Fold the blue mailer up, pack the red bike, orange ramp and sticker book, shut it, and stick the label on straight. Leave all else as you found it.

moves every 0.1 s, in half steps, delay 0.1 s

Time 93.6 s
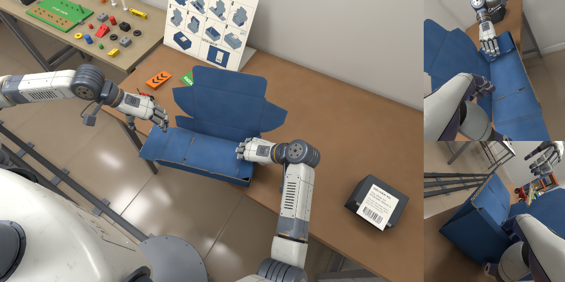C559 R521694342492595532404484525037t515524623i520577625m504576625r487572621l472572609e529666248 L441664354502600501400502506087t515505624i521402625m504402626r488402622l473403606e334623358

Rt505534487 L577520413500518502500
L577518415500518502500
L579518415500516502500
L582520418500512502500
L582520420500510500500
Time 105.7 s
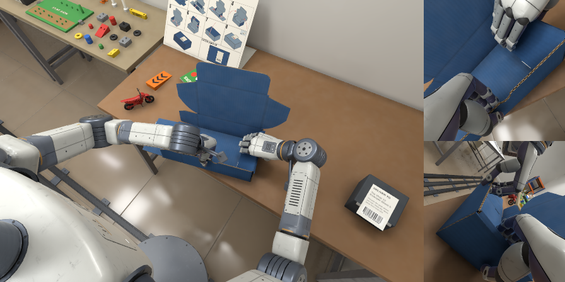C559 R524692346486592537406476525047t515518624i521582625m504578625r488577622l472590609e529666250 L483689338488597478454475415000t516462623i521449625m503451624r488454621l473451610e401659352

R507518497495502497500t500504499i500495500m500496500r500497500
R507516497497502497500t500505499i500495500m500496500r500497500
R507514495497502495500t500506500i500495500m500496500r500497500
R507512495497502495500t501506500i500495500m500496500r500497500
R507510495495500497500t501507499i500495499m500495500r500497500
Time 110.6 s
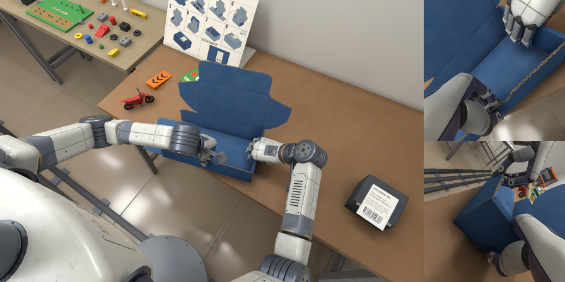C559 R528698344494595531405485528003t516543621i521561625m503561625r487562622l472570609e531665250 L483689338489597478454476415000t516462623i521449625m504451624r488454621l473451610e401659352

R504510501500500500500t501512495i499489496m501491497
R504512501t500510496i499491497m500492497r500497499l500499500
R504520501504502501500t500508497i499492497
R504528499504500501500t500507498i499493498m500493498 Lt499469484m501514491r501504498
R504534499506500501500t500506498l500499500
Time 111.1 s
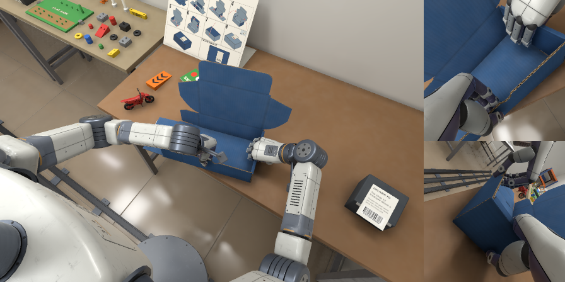C559 R528698344493595532405484527004t516542621i521561625m504561626r487562622l472569609e531665250 L483689338489597478454476415000t516462623i521449625m504451625r488454621l473451610e401659352

R504540499504500499500t500505498i500494498
R504540499504500499500t500505498
R504542499m501494498 Lt499469485m500513492
Rt500505499i500495499l501499500
hold
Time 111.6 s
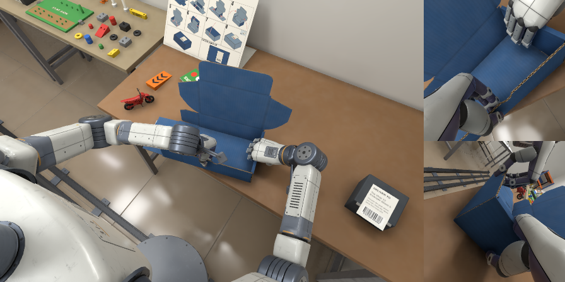C559 R528699344492593535405482527004t516541622i521560624m504560626r487561622l472568609e530665250 L483688338489597479454476415000t516462623i522449625m505451625r489454621l473451610e401659352

R504530499500500498500
R504522499497500497500
hold
R506522499
Lm501514491
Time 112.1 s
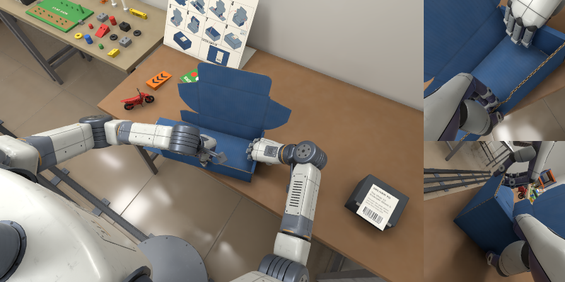C559 R528699344493594532405483527005t516540622i521560625m504560626r487561622l473567609e530665250 L483689338489597478454476415000t516462624i521449625m505451625r489454621l473451610e401659352

hold
hold
R504510499496502499500t502514494i499490496m500492496r500497499l500499500
R504500499494502499500t504526486i499483493m500488494r501495498
R505498497496504499500t504529484i499481492m500487494l500498500 L498502502500500502500
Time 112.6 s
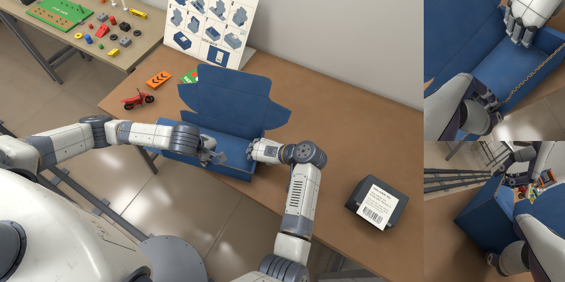C559 R528698344493595532405484527004t515541622i521560625m504560626r487561622l473566609e530665250 L483689338489597478454476415000t516462624i521449625m504451624r489454621l473451610e401659352

R501498494t504529484m501487494 L494500499500502502500
R497498487500506500500l500498500 L491500494500506502500
R494500480500510500500 L488502491500508502500
R492500473500514500500l500498500 L484502490500512500500
R489500469502516500500 L482502488498514500500
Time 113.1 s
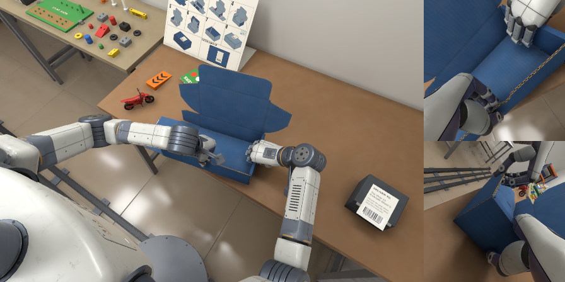C559 R527698341495595530406485532003t516542622i521560625m504560626r488561621l473564609e530666247 L482689337487597479451476416000t516462624i521449625m504451624r489454621l473451610e400659352

R488498464502516500500 L482502488498516502500
R486498462500516500500 L480502487500516502500
R486500464500516500500l500498500 L482502488500516502500
R487500466500516500500 L482502488500514502500
R488498471502516500500 L484502490498512502500
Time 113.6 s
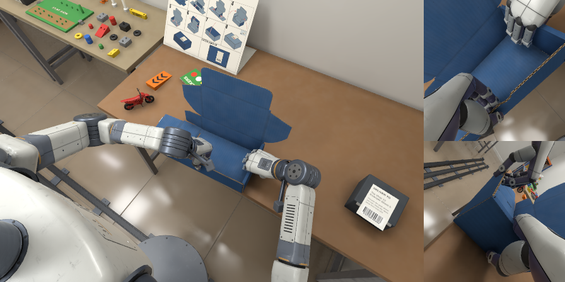C559 R524698332499595531411485543003t516542622i521560625m504560626r488561621l473563609e528669235 L478689334485597481440476424000t516462624i521449625m504451624r489454621l473451610e396659353

R489498475502514500500 L485500493498510500500
R494498482500510500500i499481492l500497499 L489502495500508500500
R498500489500506500500 L493502496500506502500
hold
R502500498
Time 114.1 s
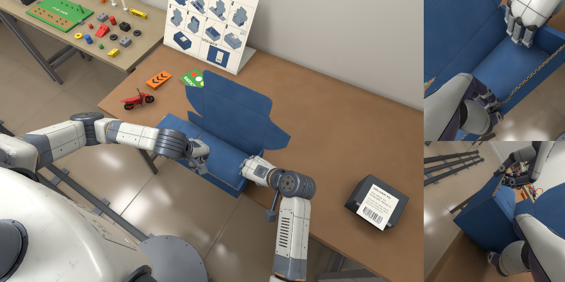C559 R521698328501595531414485550003t516542622i521560625m504560626r488561621l472562609e526671227 L476689333483597482435475428000t516462624i521449625m504451624r489454621l473451610e393658354

hold
Lt499469485m502515491r500504497
hold
R500500500500500500500 L500500500500500500500
Rl501498500
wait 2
Rt502518492i499488496m500492497r500498499l501499500 Lt499480492i498513494m501509495r501502499
Rt500503499i500498500m500499500r500499500l500500499 Lt500497499i500502499m500502499r500501500
Rt500498500i500502500m500502500r500502500l500502500 Lt500502500i501498500m500498500r500498500l500498500
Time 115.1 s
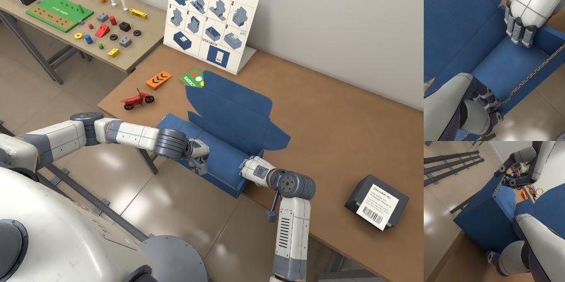C559 R521698327501595531414485549003t516542622i521560625m504560626r488561621l473562609e526671226 L476689333483597482434476429000t515463624i521449625m503451624r488454620l473451610e393658354

Rt500496500i500504500m500504500r500504500l500503500 Lt500504500i501496500m501496500r499496500l500496500
Rt500490500i500508499m500508499r500508500l500505500 Lt500507500i501491500m500489500r499488500l500492500
Rt499474502i500521500m500519499r500515500l500515501 Lt499521500i501478500m500474500r499476502l499478501
Rt499468502i500528500m500524500r500520501l498526500 Lt500529500i500469500m500473500r500465501l500473501
Ri500519501m500520500l499522499 Lt500535500i499466501m501465501r500461501l499466498
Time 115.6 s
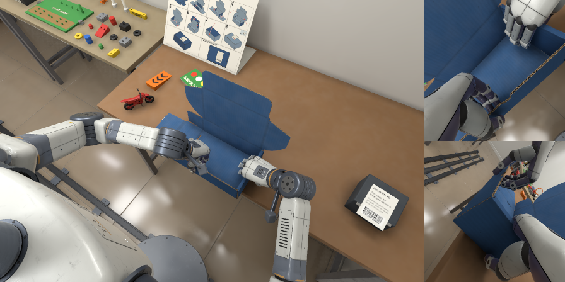C559 R521698327502595531415485550025t516530623i521570625m504570625r488569622l473569610e526671226 L476689333483597482434475429018t515472624i522438625m503439625r487442621l472442610e393658354

Rt500484500i500508500r500513500l500512498 Lt500529499i499467499m501472502r501466500l500471494
Rt501489500l501503499 Lt500519498m501475500r501477500l500477492
Rt502490500r500505499 Lm500486499r501488499l500486494
Ll500492496
Rt503494500 Lt500501500
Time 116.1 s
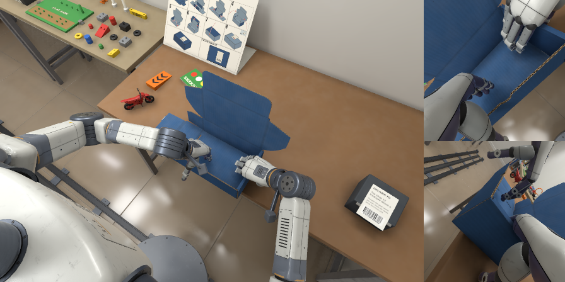C559 R521698328502595531415485550070t513505624i521589625m504589625r488589622l472591609e526671226 L476689333483597482435475429096t515511623i521395624m504396626r488395622l472398604e393658354

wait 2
Rt503497500
Rt503498500
hold
R502502498t504499500 L500494500
R504498499500502502500 L496478501502502498500
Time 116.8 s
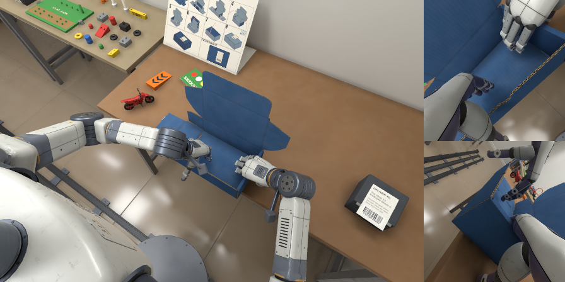C559 R521698328502595531414486550072t514502624i521589625m504589625r488590621l472591608e526671226 L476689333483597482434475429096t515512623i521395624m504394625r488393621l472397603e393658354

R504486501t504500500 L493456503505504495500
R500468500496502501500 L488436506508508494500
R494448501492504498500t499502500 L481430512508514492500
R489434502486504499500t498502500 L463440527506526491500
R483426513482506498500t497502500 L449458544506536491500
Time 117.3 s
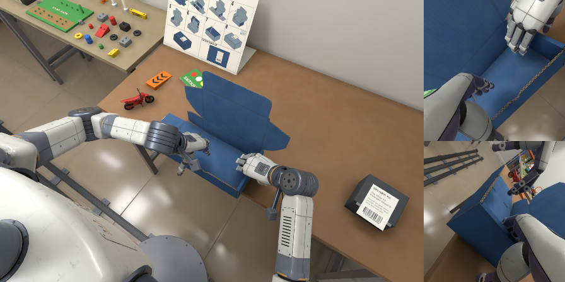C559 R521692327502596528415487552072t518502624i521589625m504589625r488590621l472591608e529669227 L474678334486598487430481431096t515512623i521395624m504394625r488393621l472397603e392655357

R473424531474508498500 L441474554504540491500
R456434549469508499500t499501500 L438482558504542491500
R443466563469506503500 L438488558504542491500
R439506560474504506500 L440490556504542493500
R453544545482502506500 L442490559502542492500
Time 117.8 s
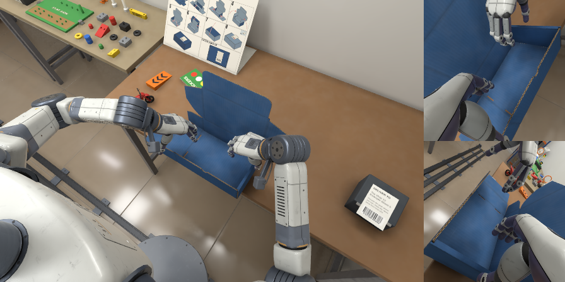C559 R513677335504600508418499558070t515504624i521589625m504589625r488590621l472591608e533664247 L460671346491599495410490457096t515512623i521395624m504394625r488393621l472397603e367646363

R471568526 L445492563502542492500
R487582511498500502500 L450500569500542492500
R495580503e475526484 L460508577498542491500
R500572498 L469518589495542493500
R502560498 L475524599495542493500
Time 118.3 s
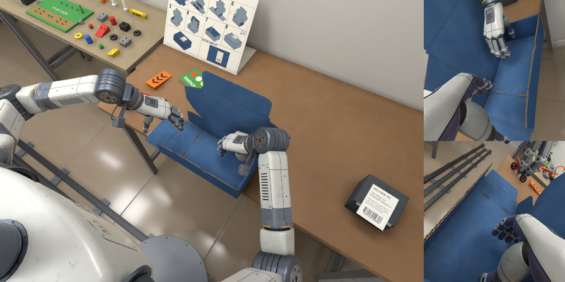C559 R506692341501600499419501558070t515504624i521589625m504589625r488590621l472591608e527667253 L448670362496600498400496491096t515512623i521395624m504394625r488393621l472397603e344634360

R502546500 L479528602495542495500
R500532500 L485532601495542495500
R502532498 L493536605495542497500
L504540610495538497500
Ri499502500m500503501 L523544608494532499500
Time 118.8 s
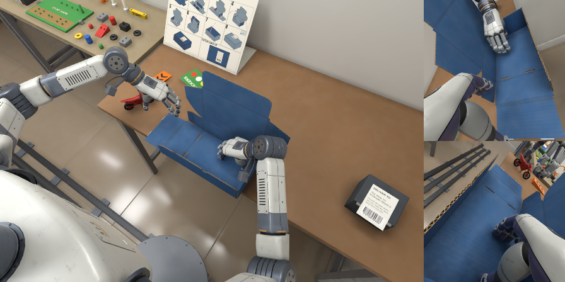C559 R506699341500600501419499558069t515503624i521588625m504588625r488590621l472591608e525669251 L443677386500600494403501526096t515512623i521395624m504394625r488393621l472397603e349634362

L539546601494526501500
Ri499503500 L551546592495520503500
Rt500502500m499504501 L557546574497516503500
Ri499504500 L563554537
Rt500502501m499505502 L565556502502506502500e576504499
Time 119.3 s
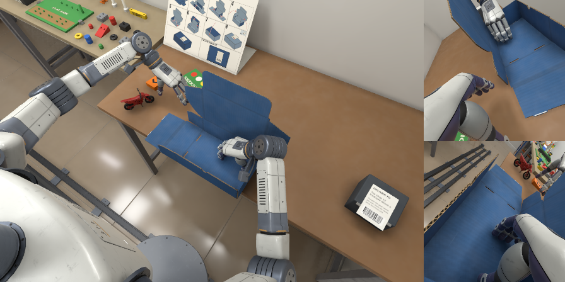C559 R506699341500600501419499558069t515503624i521588625m504588625r488590621l472591608e525669251 L451686408499599489411504545096t515512623i521395624m504394625r488393621l472397603e377637369

L553550481
Rt500502501 L536536475
Rm499505502 L508522467
Rm499506501 L485510458
Rt500503500 L467504447
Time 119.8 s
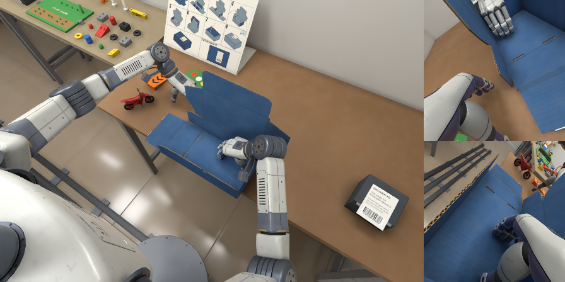C559 R506699341500600501419500558070t515504625i521589625m504588625r488590621l472591608e525669251 L462696403498599490412503548096t515512623i521395624m504394625r488393621l472397603e387640368

Rm499507502 L463504438500500500500
L465504430502500498500
Ri499502501m498507502 L470504425505500497500e414506481
L483506420507496495500e422502480
Ri500501501m498507502 L496504417507494495500
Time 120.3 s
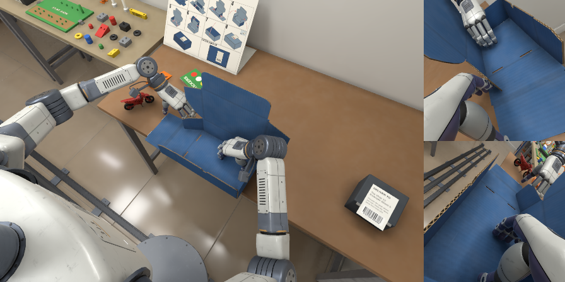C559 R506699341500600501419500558070t515504624i521590625m504588625r488590621l472591608e525669251 L453696388499600493412503547096t515512623i520395624m504394625r488393621l472397603e366644363

Ri500501500 L515504417511490496500i502498499
Rm498508502 L529500418513486495500
Ri500501499 L545500426517480496500
L556498433517474498500i500497499
Ri500500499m498508501 L566498443517470498500
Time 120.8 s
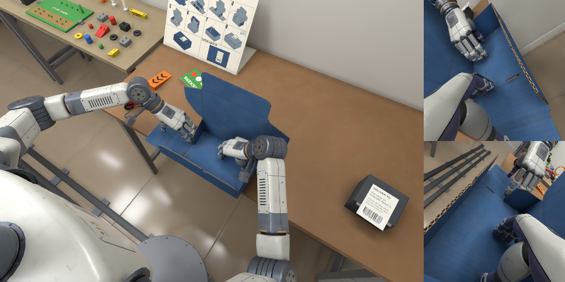C559 R506699341500600501419499558070t515504624i520590626m504588625r488590621l472591608e525669251 L456696368503600504408501538096t515512623i522397625m503395626r488393621l472397603e356645359

L572498455513466497500
Ri501499500m498509502 L572498473507466497500
Rm498509502 L564500488502470498500
Rm498510502 L541502499l499497498
Ri500499501 L518504504500494500500l499496498
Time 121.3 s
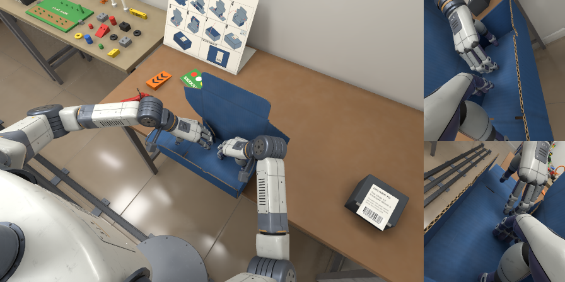C559 R506699341501600501419500558070t515504624i521590625m504588625r488590621l472591608e525669251 L472695358502599514401500513096t515512623i521395624m504394625r488394621l473398603e366653357

hold
Ri500498500m498510502
Ri500498500 Ll499497498
Rt501503501
Ri500498500m498510502
